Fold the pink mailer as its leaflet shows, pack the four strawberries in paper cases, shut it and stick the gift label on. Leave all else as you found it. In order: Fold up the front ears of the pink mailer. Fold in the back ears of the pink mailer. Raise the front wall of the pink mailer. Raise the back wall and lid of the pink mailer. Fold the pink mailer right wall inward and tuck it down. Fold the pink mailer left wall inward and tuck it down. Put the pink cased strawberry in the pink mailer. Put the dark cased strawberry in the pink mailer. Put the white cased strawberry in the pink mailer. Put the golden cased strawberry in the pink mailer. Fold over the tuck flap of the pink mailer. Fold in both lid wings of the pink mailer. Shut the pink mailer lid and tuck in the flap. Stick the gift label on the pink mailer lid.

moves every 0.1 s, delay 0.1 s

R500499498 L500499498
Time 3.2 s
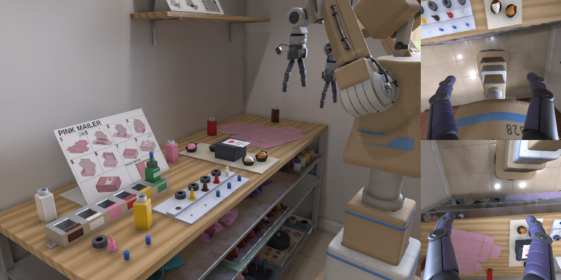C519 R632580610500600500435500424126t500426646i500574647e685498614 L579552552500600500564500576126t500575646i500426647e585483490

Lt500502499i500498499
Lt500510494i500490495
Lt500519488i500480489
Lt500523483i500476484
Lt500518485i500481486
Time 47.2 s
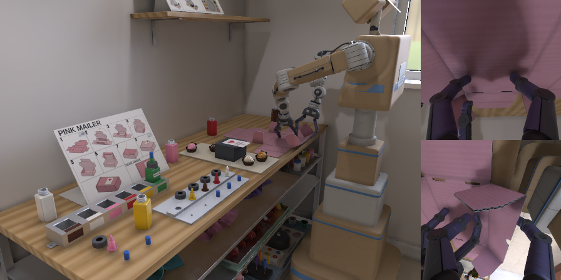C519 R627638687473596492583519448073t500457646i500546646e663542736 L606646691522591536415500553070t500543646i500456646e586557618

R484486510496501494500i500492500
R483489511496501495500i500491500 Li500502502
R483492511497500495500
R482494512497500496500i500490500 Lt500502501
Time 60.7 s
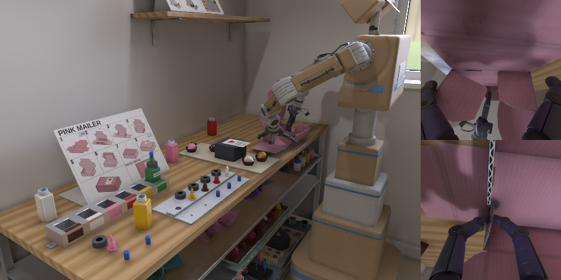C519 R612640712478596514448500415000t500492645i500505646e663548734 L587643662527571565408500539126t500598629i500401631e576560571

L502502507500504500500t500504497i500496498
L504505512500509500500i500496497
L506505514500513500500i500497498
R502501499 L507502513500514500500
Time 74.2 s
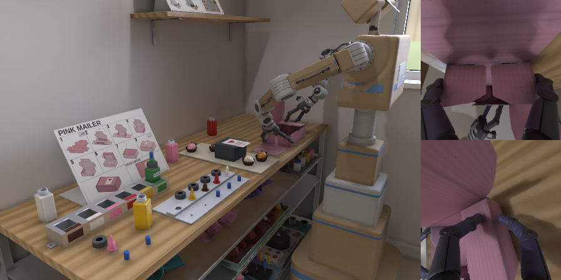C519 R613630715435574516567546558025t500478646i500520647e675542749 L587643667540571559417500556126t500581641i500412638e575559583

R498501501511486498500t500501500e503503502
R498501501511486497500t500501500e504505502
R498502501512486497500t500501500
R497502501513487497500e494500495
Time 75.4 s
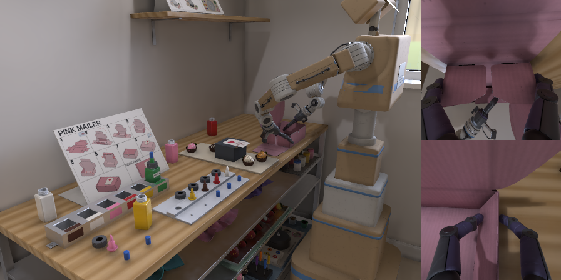C519 R610642715440569541556500583025t500478646i500520647e666559732 L587643667540570558418500557126t500581641i500412638e575559583

hold
Rt500502500
Rt500504499i500494498 Lt500495503i500507504
R502500502t500512496i500482494 Lt500488505i500516507
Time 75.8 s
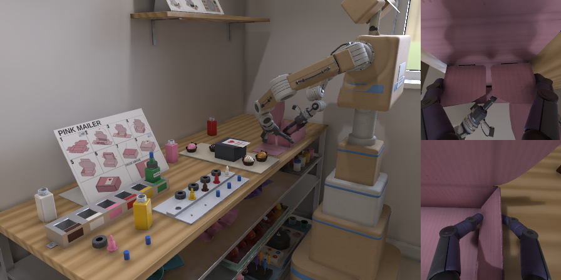C519 R610642715440568542557500582026t500478646i500521647e666560731 L587643667540571558418500557126t500581641i500412638e575559583

Rt500520492i500472487 Lt500480507i500529511
R502500502500499501500t500522490i500470485 Lt500479507i500532511
R501499502t500519492i500475488
R501499501t500515494i500480492 Li500532511
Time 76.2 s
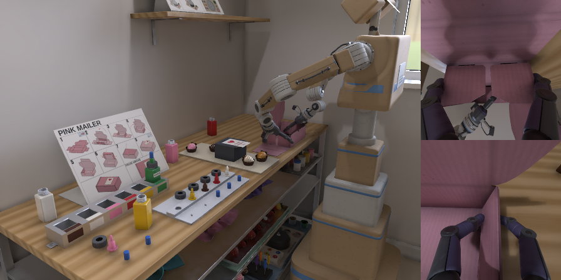C519 R610643716439568542556500583016t500482645i500515645e666559732 L587643667540571558418500557126t500578643i500413638e575559582

R501499501501500500500t500512496i500484494
R501499502501499501500t500508497i500490497
R501500502t500509497i500489497
Rt500512496i500485495
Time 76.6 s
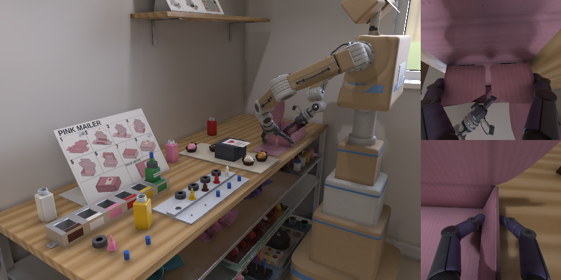C519 R610642716438567542556500583016t500482645i500515645e666558732 L587643667540570559417500556126t500578643i500413638e575559583

Rt500514495i500482493
Rt500516493i500480491
Rt500518492i500477489
Rt500520491i500475488
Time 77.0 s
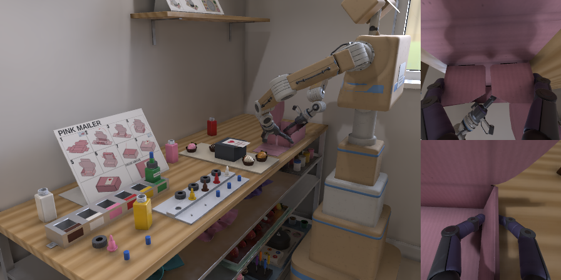C519 R610643716438567541555500583014t500483645i500514645e666558732 L587643667540571559417500556126t500578643i500413638e575559583

hold
Ri500475488
L502498499
hold
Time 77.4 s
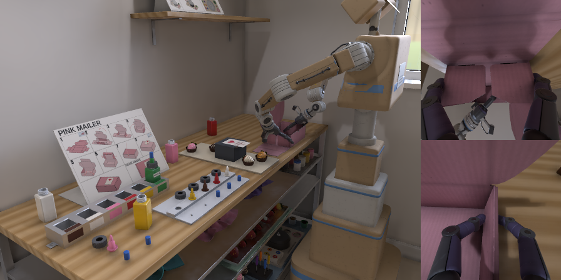C519 R610643716438567542555500583013t500484645i500513644e666558732 L587643667540571559417500556126t500578643i500413638e575559582

hold
hold
R502504500500500501500t500515494i500480492 Lt500485505i500526510
R502508500501500502500t500513495i500484494 Lt500488505i500521509
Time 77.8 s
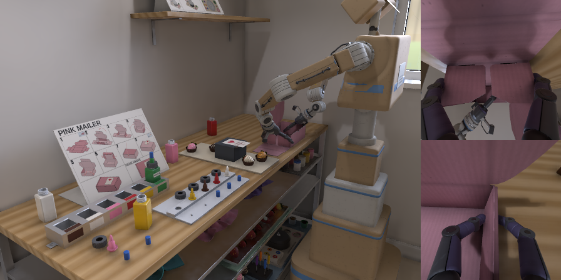C519 R610643716438566542555500583011t500485645i500513644e666558731 L587643667540571559417500556126t500578643i500413638e575559582

R502509500t500510496i500487495 Lt500490504i500518508
R501508500t500507497i500489496 L501498500t500491504i500516507
R502509500t500504498 Lt500492503i500514506
R502510500t500503499i500489496 Li500513506
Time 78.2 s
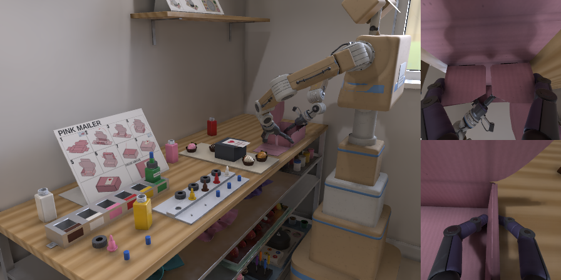C519 R610644717438566542556500583007t500489643i500513644e665558731 L587643667540570559417500556126t500580642i500413638e575559582

R502511500i500490497 Lt500493503i500512506
R502512500t500501500 Li500511505
Ri500491497
hold
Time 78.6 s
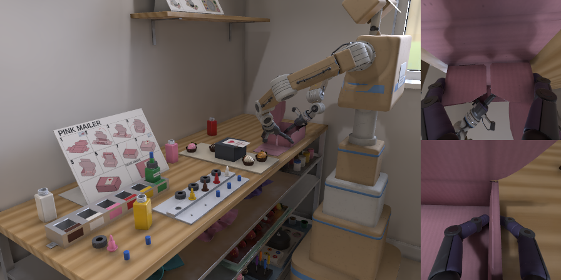C519 R610646716440569541556499583007t500490643i500513645e665558731 L587643667540571559417500556126t500579643i500414639e575559583

Li500510505
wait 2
R501500500i500495499 Lt500498501i500505502
R500493499i500499500 L500498500t500501500i500501500
R500493499t500498500i500502500 L497496494t500503498i500498498
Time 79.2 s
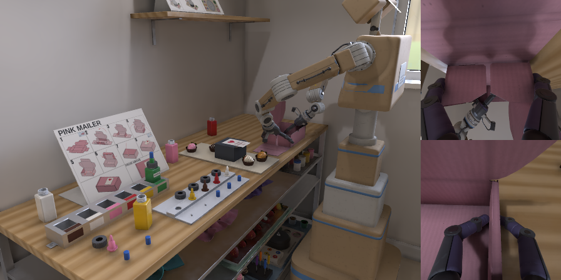C519 R610645716440569541556499583008t500489643i500514646e666558731 L587643667540571559417500556126t500579643i500413638e575559583

R501494498t500496500i500504499 L494493487t500504497i500496497
Rt500496500 L492492483t500513490i500489494
Ri500502500 L492492484t500514490i500491495
Ri500501500 L495495490i500496497
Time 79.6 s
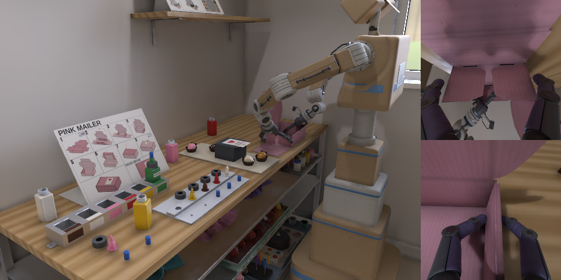C519 R610644716438566542556500583018t500484644i500519645e665559731 L584641662540571559417500556126t500589636i500405634e574557577

hold
R501499501i500499499
L502499500
Rt500501499 Li500498499
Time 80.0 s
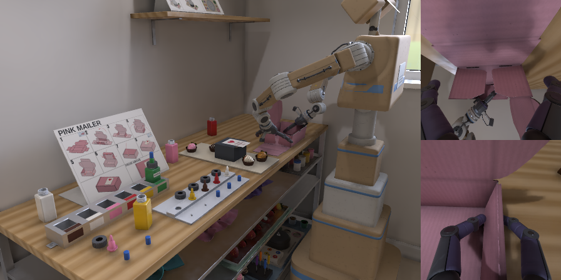C519 R610644716437565542555500583020t500484644i500520645e665558730 L583640660540571559418500557126t500596631i500406633e574556577

hold
hold
R502499500i500498499
hold
R503499500i500497500
Rt500502500
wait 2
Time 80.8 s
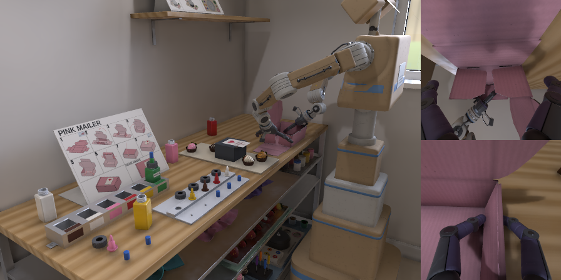C519 R610644716437565542555500583019t500484643i500519646e665558731 L583640660540571559418500557126t500596631i500403632e574556577

hold
R502498504500499500500t500498502i500497500 Lt500506495i500494496
R503497507t500502500i500491497
R502497507500499500500 L504499504
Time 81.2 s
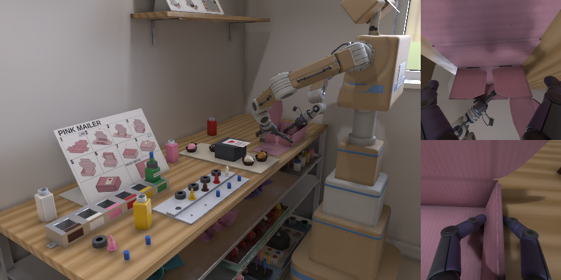C519 R610644717437565542555500584019t500483645i500518646e665557732 L583640660540571559418500557126t500599628i500400630e574556577

R501498503t500506498i500493498 L508501508
L510502510
Rt500505499 L510502510
Rt500505499i500494499 L509501510
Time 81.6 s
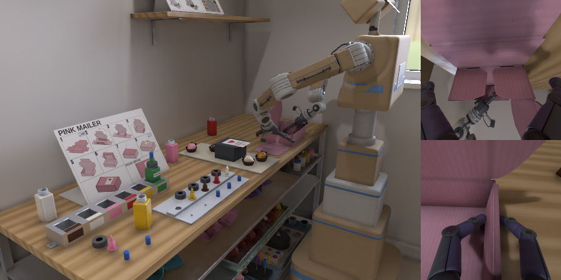C519 R610644718437565541554500584013t500485644i500515645e665556732 L585641663540571558418500557126t500601626i500398629e575558579

L509501510
Ri500493498 L509501510
Rt500505499i500493498 L509501510
Rt500505498i500493498 L506500506
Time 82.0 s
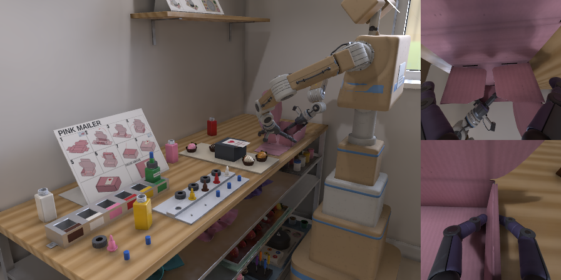C519 R610644718437566541554500584011t500486644i500514645e665556732 L588642668540571558418500557126t500601626i500398629e575559583

Rt500505498i500493498
Rt500505498i500493498
hold
Rt500505498
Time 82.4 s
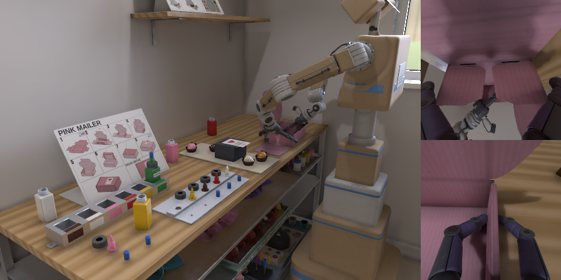C519 R610644718437566541554500584009t500488644i500513645e665556732 L589642669540571558418500557126t500601626i500398629e576560583

hold
R501498500
Rt500505498
hold
R501498500
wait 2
L503499501500498500500t500488510i500513508
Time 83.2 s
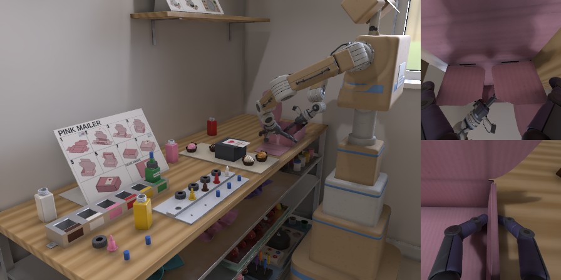C519 R610643718437566541554500584008t500488644i500513645e665556732 L589642669540571558418500557126t500601626i500398629e576560583

L504499502500497500500e500499501
L505498502500496500500t500489509i500513508
L504498502500496501500t500491507i500498499
Rt500505498i500491497 Lt500496502i500507504
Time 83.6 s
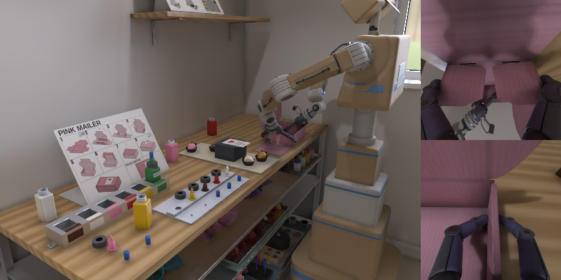C519 R610643719437565541554500584008t500489644i500514646e665556732 L590643669537571560415500552126t500590637i500407634e576560582

R501498498t500506498i500488496 L502498501500499500500t500492504i500520510
Rt500507497i500485494 L502498501t500488505i500532514
Rt500508496i500482492 Lt500488505i500528512
Rt500508496i500479490 Lt500485507i500529511
